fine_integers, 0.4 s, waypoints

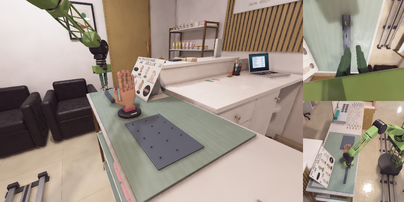R 999 260 121, -1 -1 -100, -98 19 1, 16. Base. Camera 399 -492 362, 79 49 -37, 52 -85 -3
99927,26032,12139,19891,-24158,-21,1600,0,0,0

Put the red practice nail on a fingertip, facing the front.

105829,31268,8009,16149,-26937,61,1600,-8,-16,-4
